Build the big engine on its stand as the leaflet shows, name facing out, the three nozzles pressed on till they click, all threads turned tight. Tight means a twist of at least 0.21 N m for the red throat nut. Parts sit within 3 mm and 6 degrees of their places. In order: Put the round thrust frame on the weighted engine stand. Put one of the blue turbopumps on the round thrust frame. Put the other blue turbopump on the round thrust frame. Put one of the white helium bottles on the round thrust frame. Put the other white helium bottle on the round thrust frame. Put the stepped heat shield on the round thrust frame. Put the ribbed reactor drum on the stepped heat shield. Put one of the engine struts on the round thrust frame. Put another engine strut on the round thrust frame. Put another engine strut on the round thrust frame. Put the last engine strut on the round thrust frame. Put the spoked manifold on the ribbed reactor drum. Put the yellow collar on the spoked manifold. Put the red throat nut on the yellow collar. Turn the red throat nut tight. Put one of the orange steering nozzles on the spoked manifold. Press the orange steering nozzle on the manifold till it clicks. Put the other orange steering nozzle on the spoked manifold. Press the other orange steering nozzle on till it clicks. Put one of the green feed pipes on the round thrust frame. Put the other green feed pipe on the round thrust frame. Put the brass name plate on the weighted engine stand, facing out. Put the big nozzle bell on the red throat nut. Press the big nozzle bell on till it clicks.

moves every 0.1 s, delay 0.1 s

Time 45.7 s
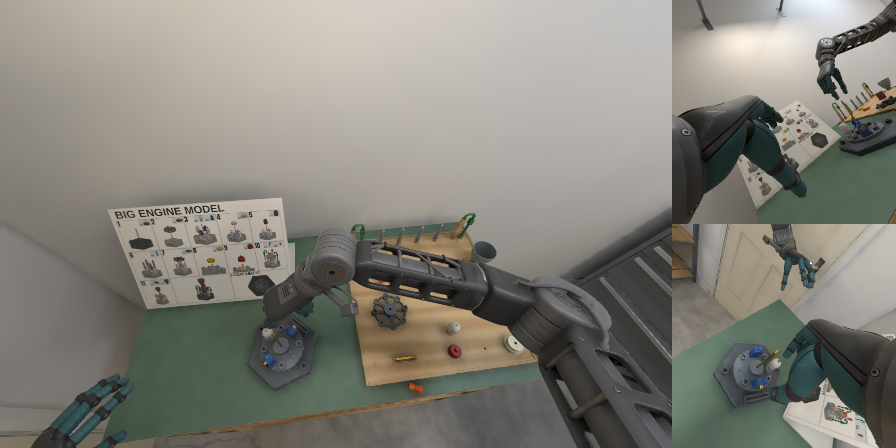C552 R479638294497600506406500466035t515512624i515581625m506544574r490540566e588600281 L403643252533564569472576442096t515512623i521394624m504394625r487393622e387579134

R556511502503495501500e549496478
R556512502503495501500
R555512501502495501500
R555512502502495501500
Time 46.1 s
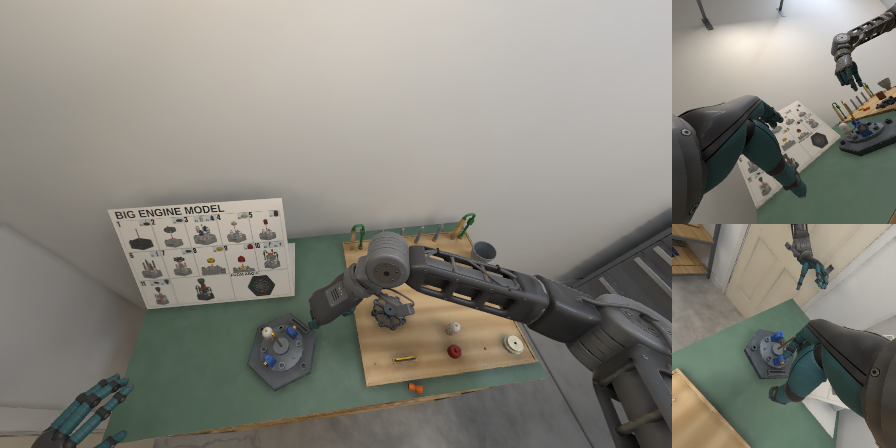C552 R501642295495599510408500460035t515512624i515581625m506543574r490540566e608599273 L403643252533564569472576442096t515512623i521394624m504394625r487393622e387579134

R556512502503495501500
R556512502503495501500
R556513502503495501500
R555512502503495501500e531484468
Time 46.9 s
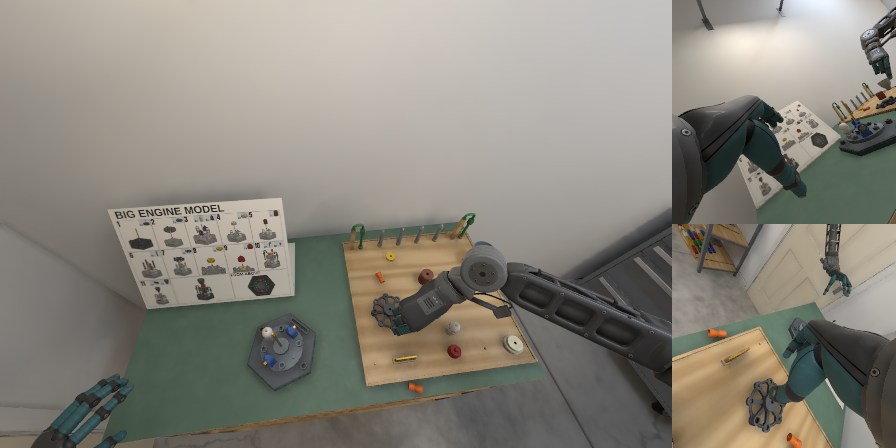C552 R546651297490598518415500448035t515512624i515581625m506543574r490540566e636590247 L403643252533564569472576442096t515512623i521394624m504394625r487393622e387579134

R556512503503495502500
R553513502503495502500
R547512501502496501500
R534510501502497501500
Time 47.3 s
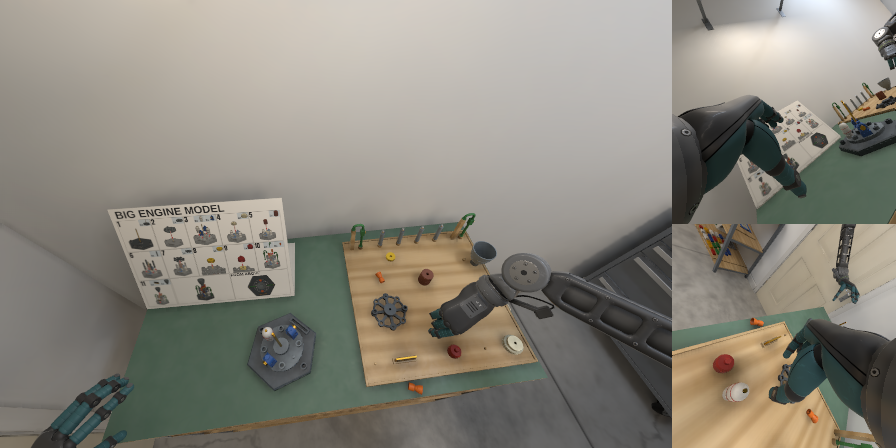C552 R566656298486597520418500443035t515512624i515581625m506543574r490540566e643584236 L403643252533564569472576442096t515512623i521394624m504394625r487393622e387579134

R522507501
R510504501
hold
hold
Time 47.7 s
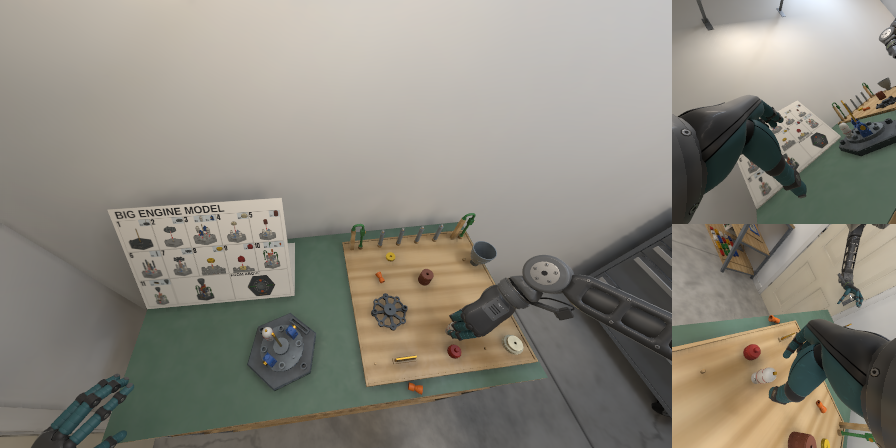C552 R579659298484596522420500440035t515512624i515581625m506543574r490540566e644582233 L403643252533565569472576442096t515512623i521394624m504394625r487393622e387579134

hold
hold
R499508500t501505500i500495500
R499516500500499500500
R499520499t500505500i500495500
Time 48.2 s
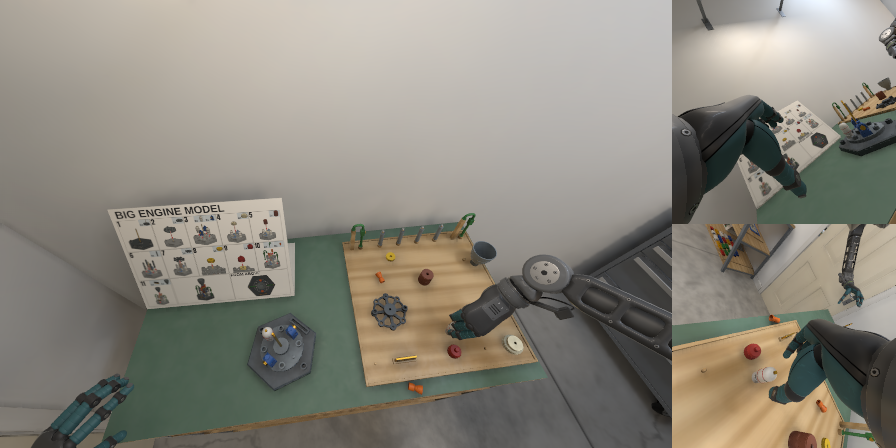C552 R579660299484596522420501440033t515513624i515580625m506543574r490540566e644582233 L403643252533564569472576442096t515512623i521394624m504394625r487393622e387579134

R500518500t500504500i500495500
R500514500t500504500i500495500
R500509500t500504500i500495500
Rt500504500i500495500
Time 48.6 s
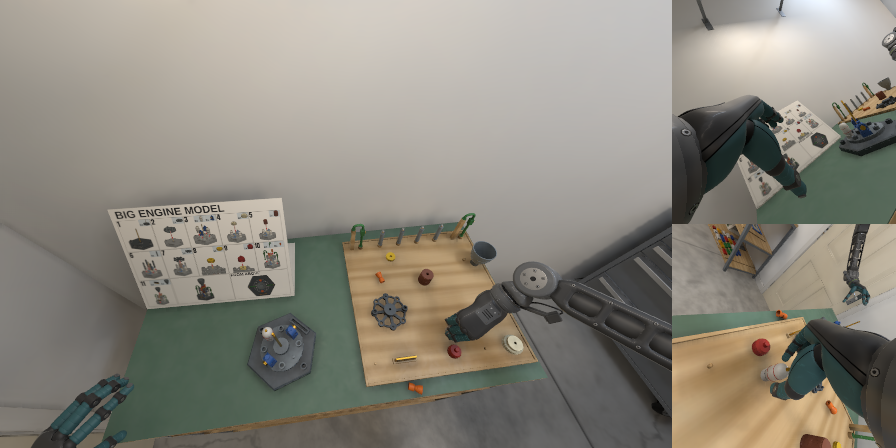C552 R579667299484596521421501439024t515519624i515573625m506543574r490540566e643586235 L403643252533564569472576442096t515512623i521394624m504394625r487393622e387579134

Rt500504500i500495500
Rt500504500i500495500
Rt500504500i500495500
Rt500504500i500495500
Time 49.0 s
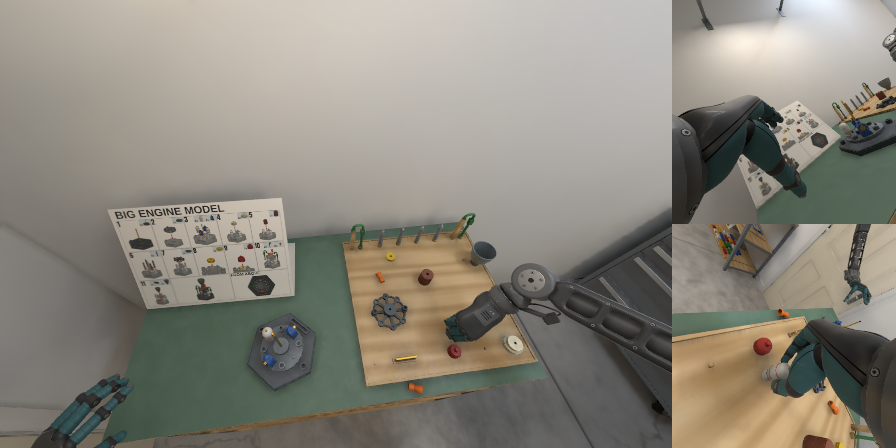C552 R578668298484596522421501439016t515524624i516568626m506543574r490540566e643586235 L403643252533564569472576442096t515512623i521394624m504394625r487393622e387579134

Rt500505500i500495500
Rt499505500i500494500
Rt500501499i500498499
Rt501506498i501493497m500500499r500500499
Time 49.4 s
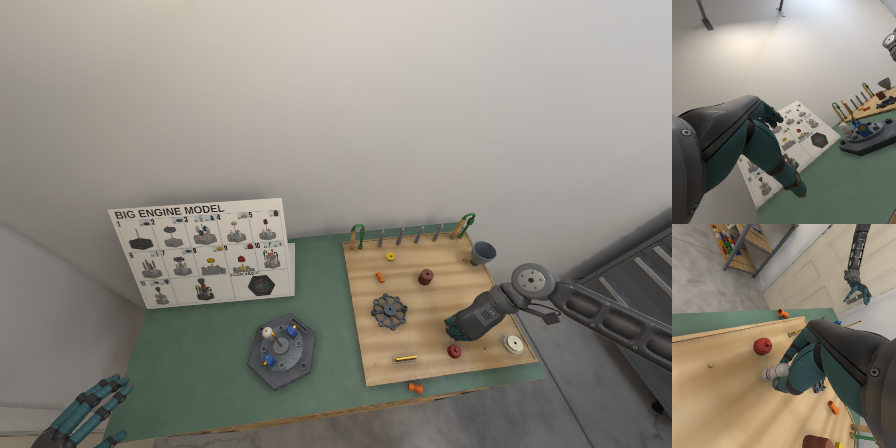C552 R579668298484596522421501439010t515528625i515563626m506543574r490540566e643586235 L403643252533564569472576442096t515512623i521394624m504394625r487393622e387579134

R500499500t502512497i502488496m500500497r500500497
R500498500t501515496i502487496
R500496500m500500497r500500497
R497492499t501515496i502487496m500500497r500500497
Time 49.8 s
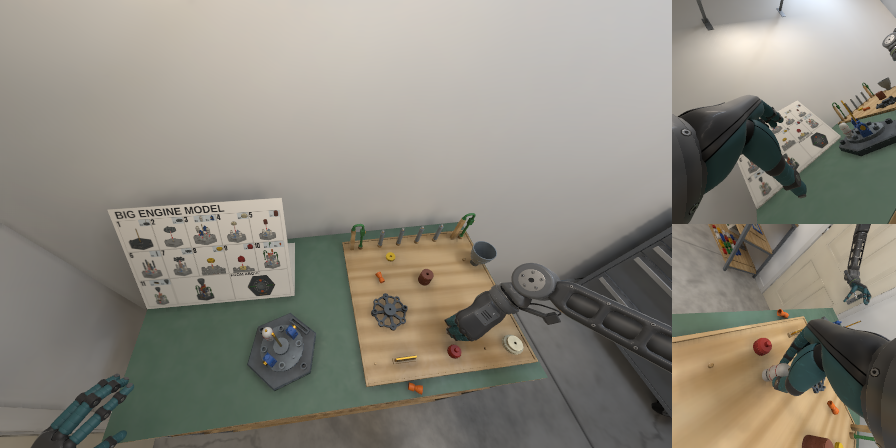C552 R579668298484596522421501439009t516528624i516561625m506544571r490540563e643586235 L403643252533564569472576442096t515512623i521394624m504394625r487393622e387579134

R491486499m500500497
R480483497t501514496m500500497r500500497
R466485495
R453489493m500500497r500501497e494506513
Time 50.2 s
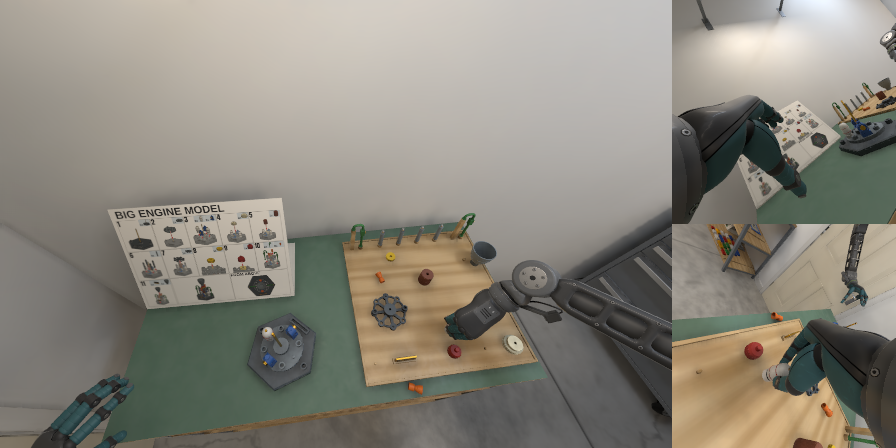C552 R575663298484596521421501439009t515529624i516562625m506544568r490540560e643585235 L403643252533564569472576442096t515512623i521394624m504394625r487393622e387579134

R446492491
R444493491500501500500m500500497
R444494490m500501498r500501499
R444495491
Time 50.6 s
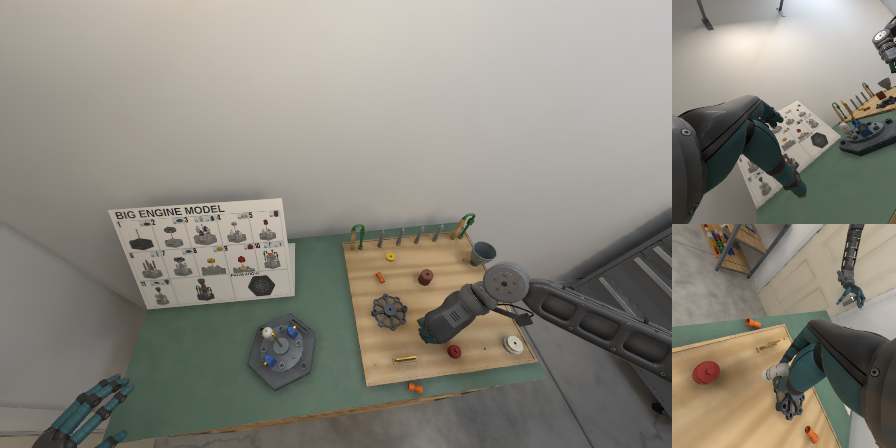C552 R555660294485596521420501439009t515529624i516562625m506544565r490541557e640589241 L403643252533564569472576442096t515512623i521394624m504394625r487393622e387580134

R444496492
R444497491m500500499r499501499e477518528
R444497491
R445498491
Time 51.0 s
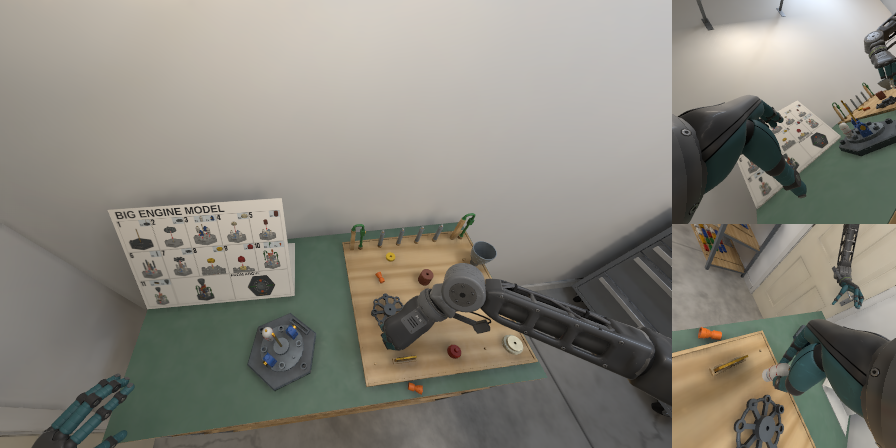C552 R532658291485596521420500440009t515529624i516562625m506545563r490542556e631597251 L403643252533564569472576442096t515512623i521394624m504394625r487393622e387580134

R444498491500501501500
R444498491
R444498491
R444498491e457512527
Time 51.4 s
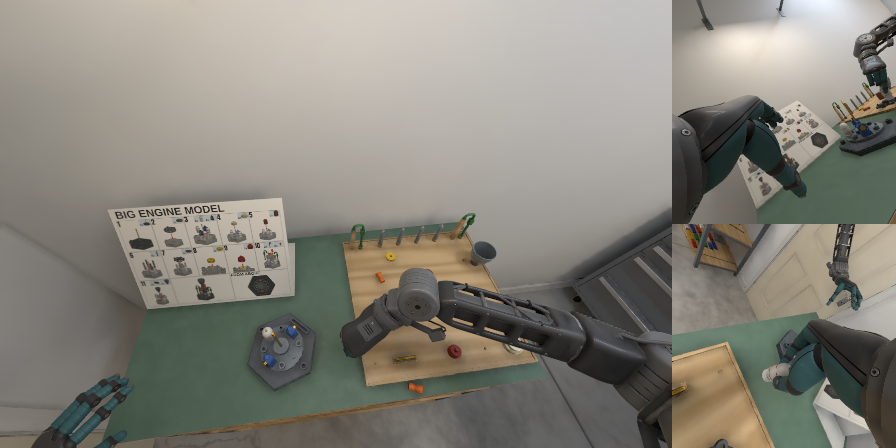C552 R509657287484596521420500441009t515529624i516562625m507545563r489543555e618605263 L403643252533565569472576442096t515512623i521394624m504394625r487393622e387580134

R444498491
R447499491
R451501491
R462504493
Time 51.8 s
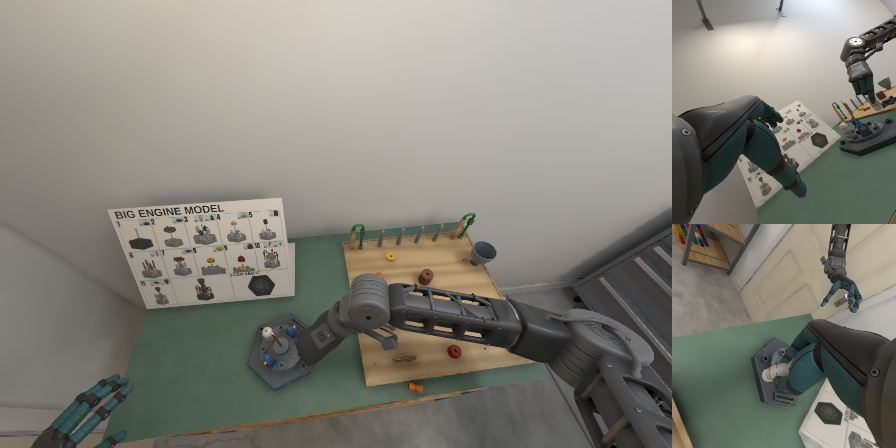C552 R490656284484596521420500441009t515529624i516562625m507545563r489543555e600609272 L403643252533564569472576442096t515512623i521394624m504394625r487393622e387579134

R476505496
R489505499
R496503499500501500500
hold
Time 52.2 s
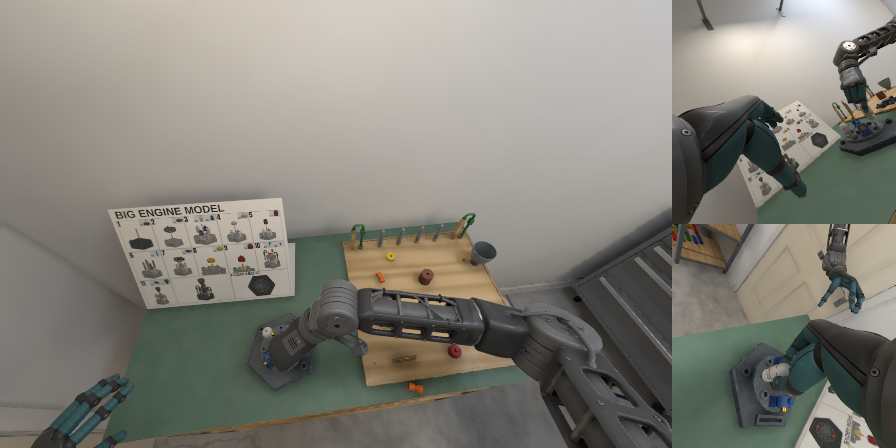C552 R476658281484596521420500441009t515529624i516562625m507545563r489543555e589612275 L403643252533564569472576442096t515512623i521394624m504394625r487393622e387579134

hold
hold
R501501500
R500503501500500501500
R500506500
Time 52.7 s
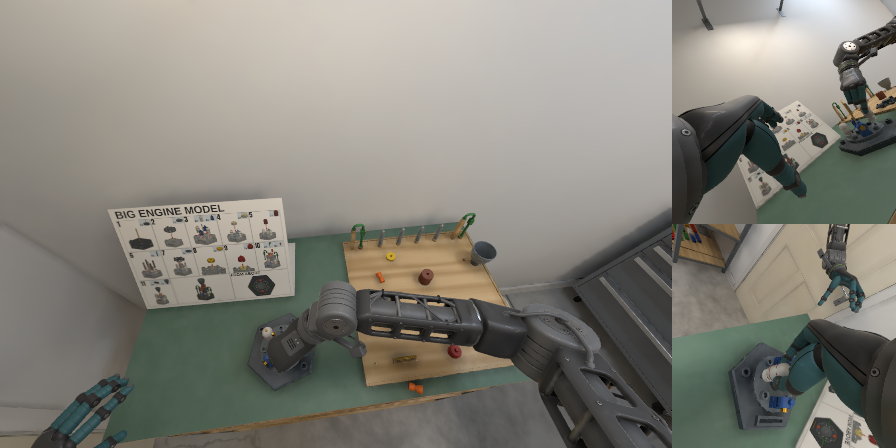C552 R475658281484596521419500441009t515529624i516562625m507545563r489543555e589612275 L403643252533564569472576442096t515512623i521394624m504394625r487393622e387579134

R500509500500500501500
R500509500t503514496
R500508500
R500506500
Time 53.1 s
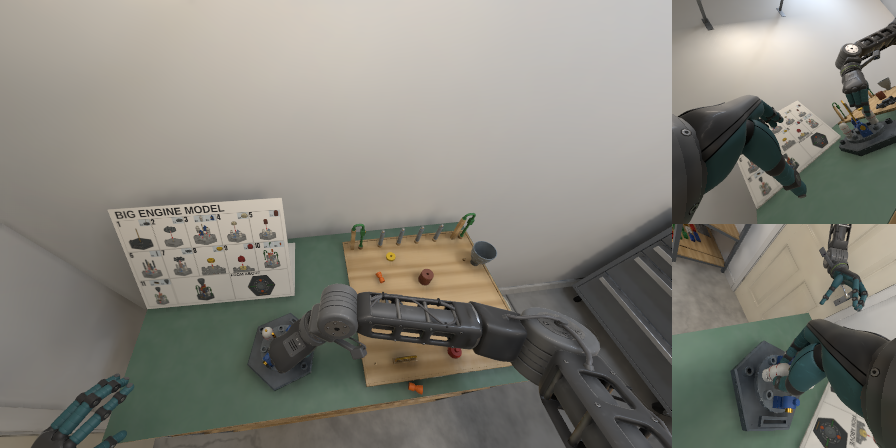C552 R475661281483596521419499441009t516529624i516562625m507545563r489543555e589614274 L403643252533565569472576442096t515512623i521394624m504394625r487393622e387579134

R500505500
hold
Rt500513496
hold
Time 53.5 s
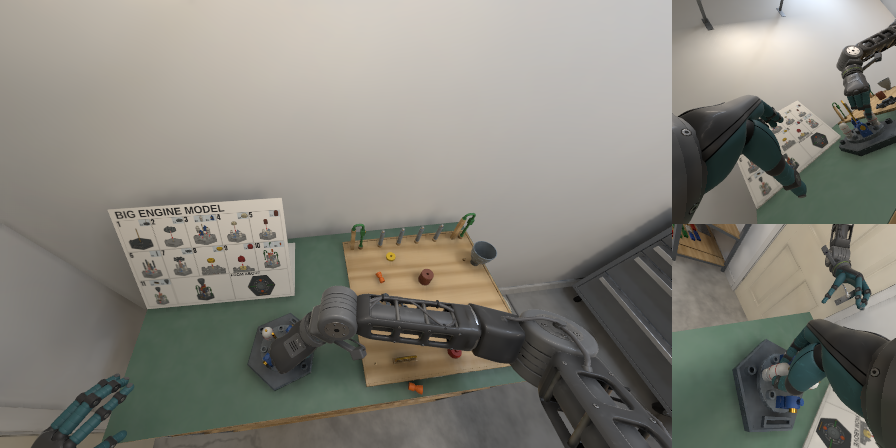C552 R475663281483596521419499441009t517529624i516562625m507545563r489543555e589614274 L403643252533564569472576442096t515512623i521394624m504394625r487393622e387579134

hold
R501499500t501507499i501493498
R501498501t501500500i500499500
Rt501498500i500502500
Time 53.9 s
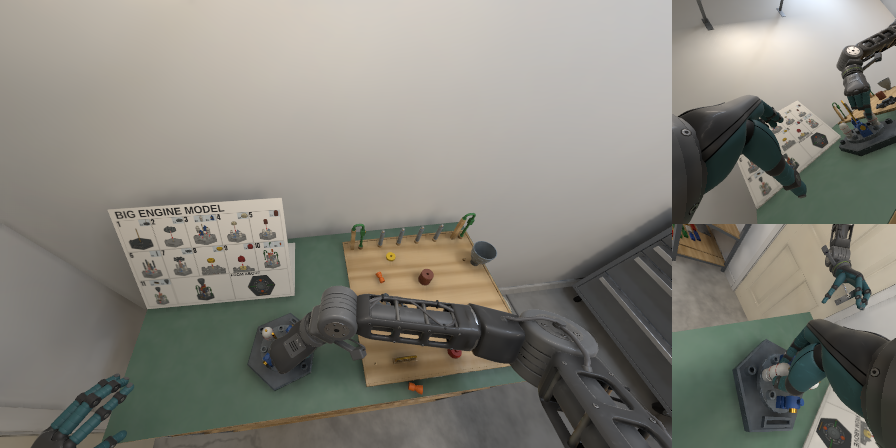C552 R475663281483596521419499441009t516529624i516562625m507545563r489543555e589614274 L403643252533564569472576442096t515512623i521394624m504394625r487393622e387579134

Rt500496500i500504500
R500496500t499490500i500512500m500500502r500499503
R501490500t499483500i500519500m500499506r501498506
R508481501500501499500t499487500r501497507
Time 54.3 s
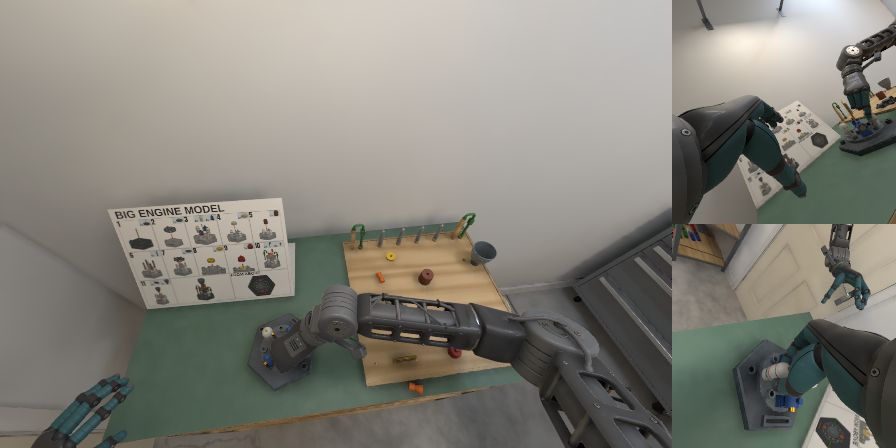C552 R476662281483596521419499441018t516524624i516568626m507545563r489543556e590614274 L403643252533564569472576442096t515512623i521394624m504394625r487393622e387579134

R517476502499503499500m500500506r500499506
R532479503497505498500i499502500m500500506r500500504
R544487503495507497500r500500503e539486490
R553497503494509496500e545486483
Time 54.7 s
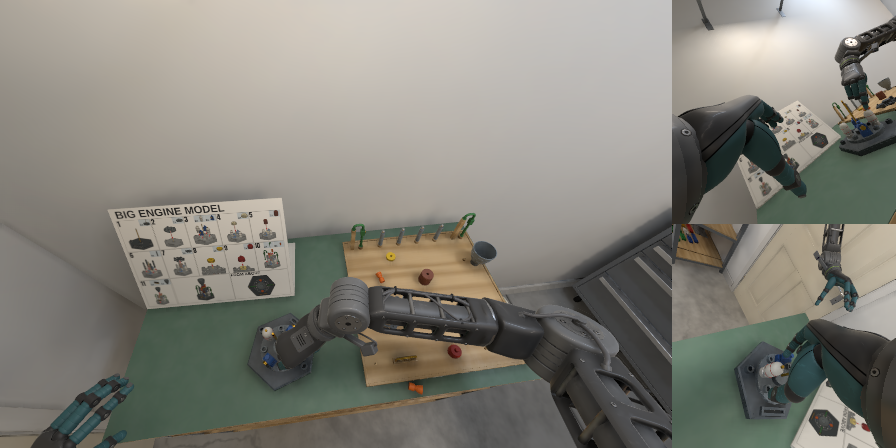C552 R482654282485597520417499444037t515511624i515583626m507544571r490540564e596610274 L403643252533564569472576442096t515512623i521394624m504394625r487393622e387579134

R555502504494510496500m500500501e546487478
R556506504494510497500e545487474
R556507504494510497500
R556506504493510497500
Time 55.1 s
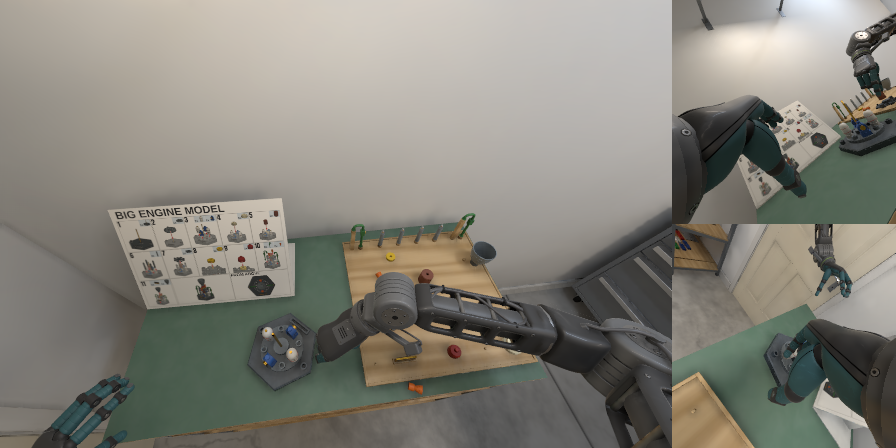C552 R501654283491598515411499454038t515510624i515583626m506544574r490540566e614605266 L403643252533565569472576442096t515512623i521394624m504394625r487393622e387580134

R555506504493510497500
R555507505493509497500
R556507505494509497500
R557506505494510498500
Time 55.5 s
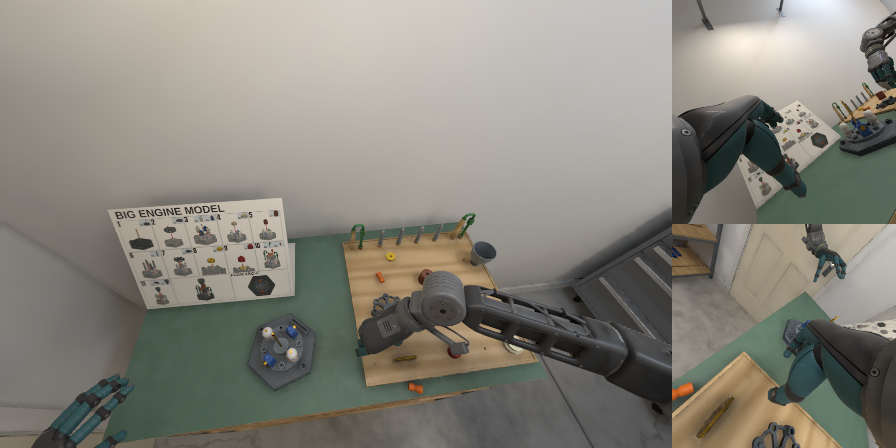C552 R527657285497600506405499468038t515510624i515583626m506544574r490540566e629598253 L403643252533564569472576442096t515512623i521394624m504394625r487393622e387580134

R556506504493510498500
R556507504493510498500
R556507505493510499500
R557506505494510499500
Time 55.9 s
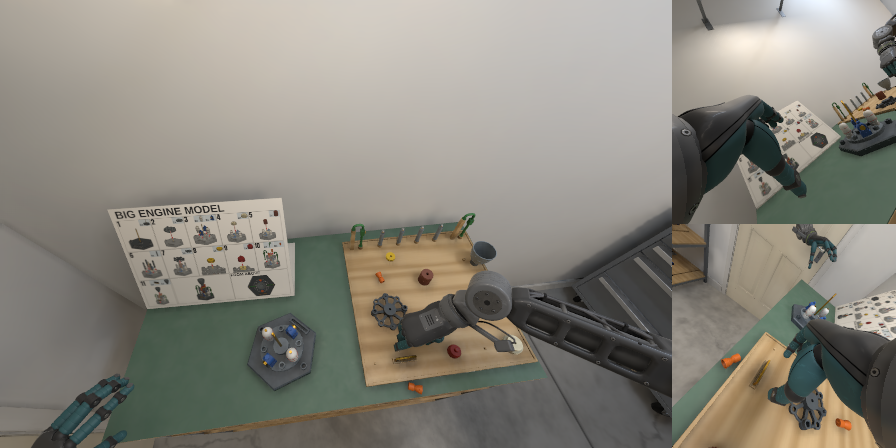C552 R547659286500600498402499480038t515510624i515583626m506544574r490540566e640590241 L403643252533564569472576442096t515512623i521394624m504394625r487393622e387579134

R557506504493510499500
R556506504493509499500
R556507505493509499500
R557507505493510499500
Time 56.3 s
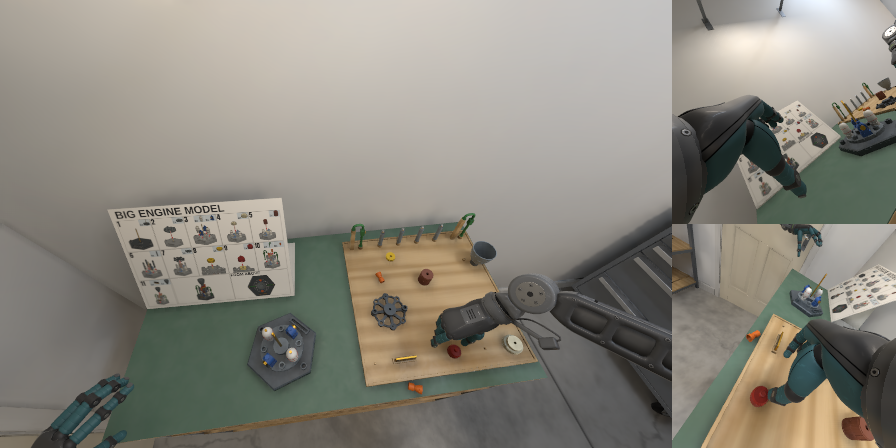C552 R573662288500599488400499496038t515510624i515583626m506544574r490540566e645581231 L403643252533564569472576442096t515512623i521394624m504394625r487393622e387580134

R557507504493510500500
R557506504493510500500
R556507504494509500500
R553507505494509500500
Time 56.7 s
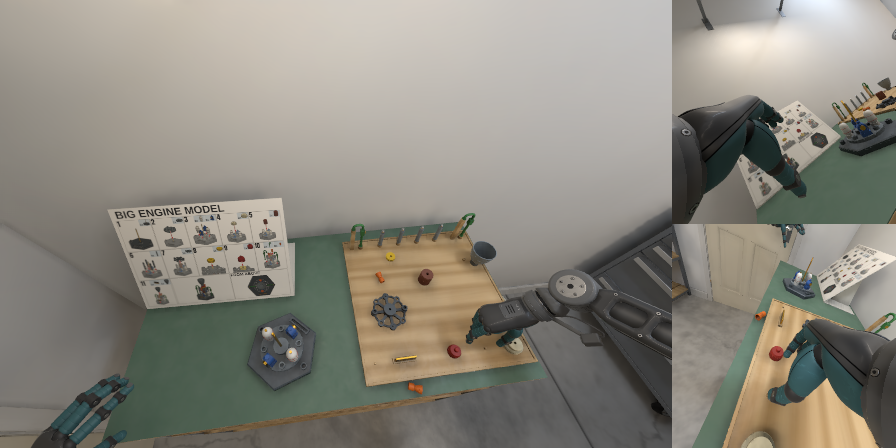C552 R596664289498598479400500509038t515510624i515583626m506544574r490540566e646577227 L403643252533564569472576442096t515512623i521394624m504394625r487393622e387580134

R549508504494508500500
R536507503496506500500
R522505501498504500500
R509503500499502500500
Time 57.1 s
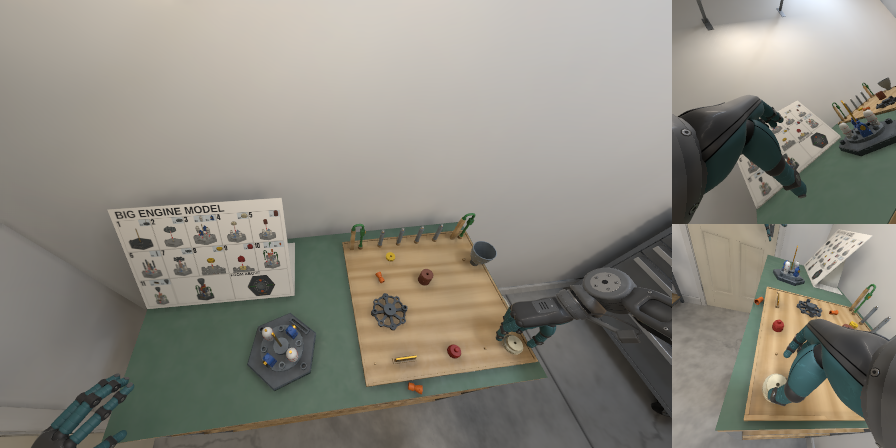C552 R613667291495596472402500520038t515510624i515583626m506544574r490540566e646577227 L403643252533564569472576442096t515512623i521394624m504394625r487393622e387580134

hold
hold
hold
hold
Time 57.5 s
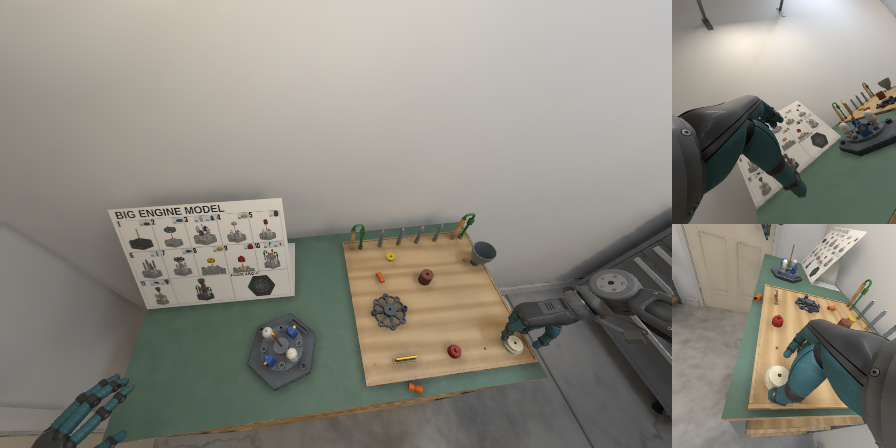C552 R617668291494595471403500522038t515510624i515583626m506544574r490540566e646578227 L403643252533564569472576442096t515512623i521394624m504394625r487393622e387580134

R500506501t500505500i501496500
R499513501
R499514501i500496500
R500510500t500504500i500495500
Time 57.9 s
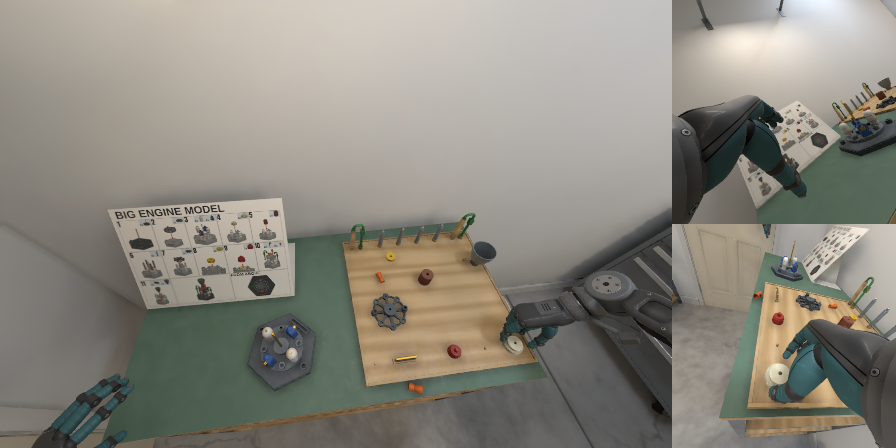C552 R617671291494595471402500522032t515514624i515580626m506544574r490540566e646579228 L403643252533564569472576442096t515512623i521394624m504394625r487393622e387580134

R501505500i500495500
R500502500t500504500i500494500
Rt500504500i500494500
Rt500504500i500494500
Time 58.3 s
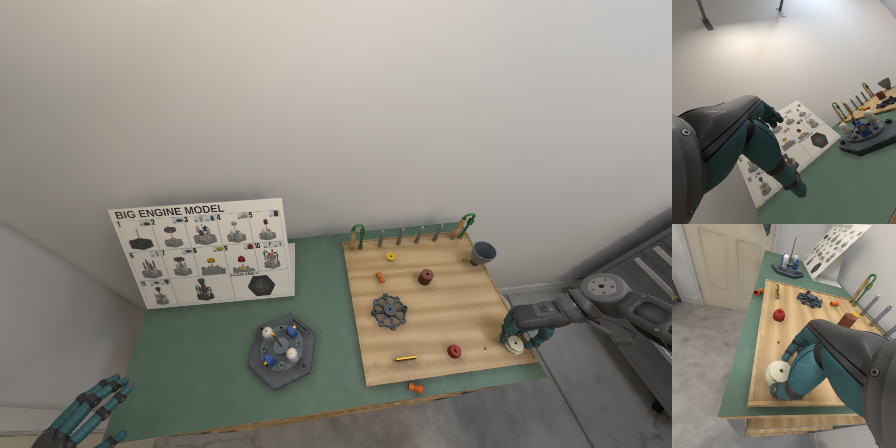C552 R617673291494595471402500522025t515518624i515574626m507544574r490540566e646581228 L403643252533564569472576442096t515512623i521394624m504394625r487393622e387580134

Rt500502499i500497499
Rt500506499i501494498m500500498r500500498
R500499500t500506499i501493498m500500497r500500497
R500498500t500508499i500493499m500500497r500500497
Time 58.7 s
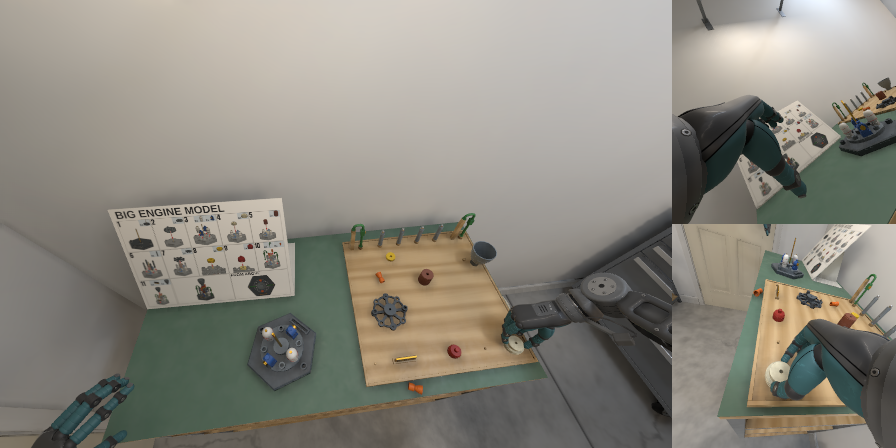C552 R617673291494595471402500522020t516521624i516569625m507544573r490540565e646580228 L403643252533564569472576442096t515512623i521394624m504394625r487393622e387580134

R500496500i500493499m500500497r500500497
R497492500t500505499i500495499m500500497r500500497
R491485500500502500500m500500497r500500497
R479481500500505500500m500500497r500501498
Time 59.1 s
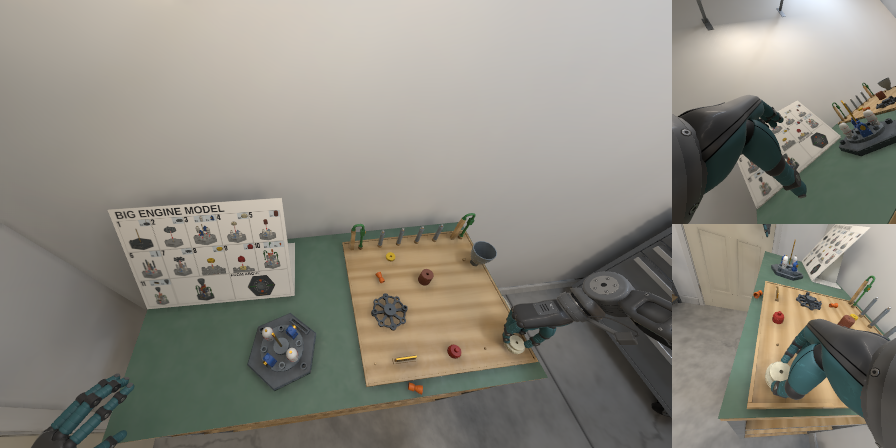C552 R616670291494595471403500522019t515521624i515568625m507544569r490540561e646580228 L403643252533564569472576442096t515512623i521394624m504394625r487393622e387580134

R465480499500508500500m500500497r500501498
R453483498500511500500
R447486498500513501500
R445487499500514501500
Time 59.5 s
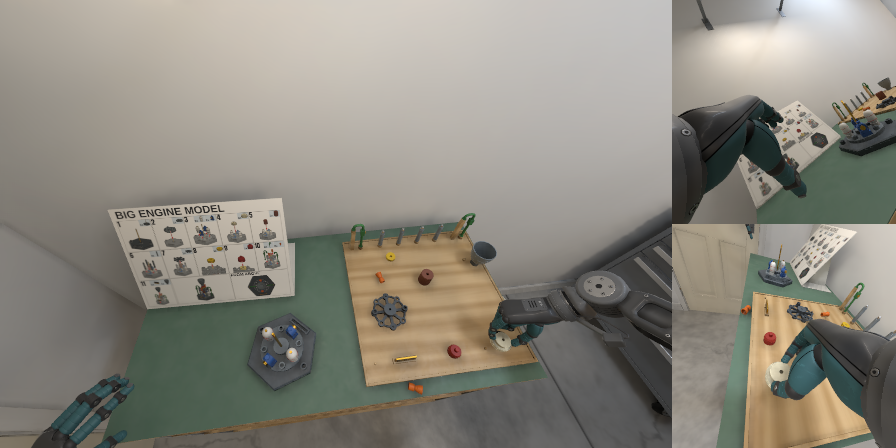C552 R601663291491596472406501534020t515521624i515568625m507544565r490541558e647574224 L403643252533564569472576442096t515512623i521394624m504394625r487393622e387580134

R444487499500513501500t501507499i501494499m500501499r500501499
R444487499500513500500t501506499i501495499
R444488498500514500500
R444487498500514501500
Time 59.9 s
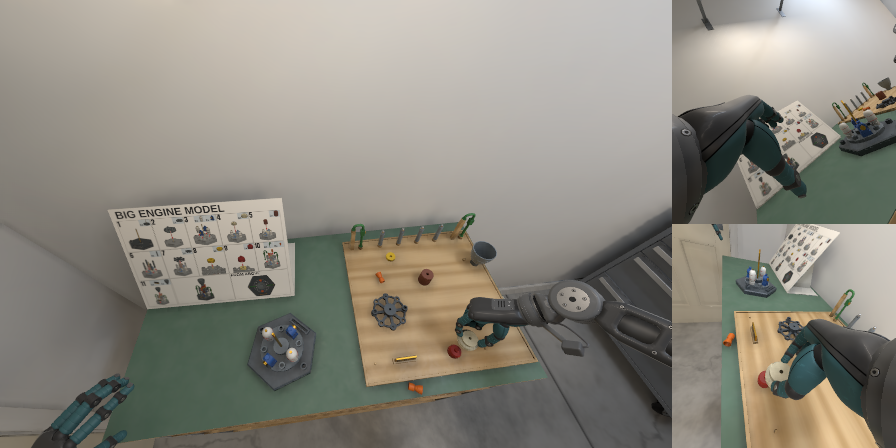C552 R579658290485596474414500551020t515521624i515568625m507545565r490542557e647572223 L403643252533564569472576442096t515512623i521394624m504394625r487393622e387580134

R444487498500514501500t500505499
R445487499500514501500t500507499i501493499
R444487499500514501500t500506499i500494499
R444487499500514500500t500508499i500493499e492522523
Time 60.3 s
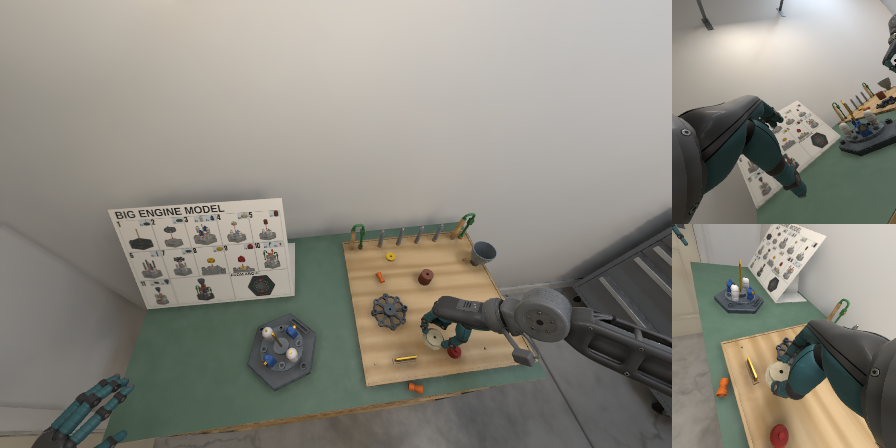C552 R556653290480595478425499566020t515521624i516568625m507545564r490542557e646576226 L403643252533565569472576442096t515512623i521394624m504394625r487393622e387580134

R444488498500514500500t501509499i501491498m500500499r500501499e488523529
R445487499500514500500t501511498i502490497e483528533
R445488499500514500500t501512498i502488497
R445487500500514500500t501513497i502487497m500500499r500500499
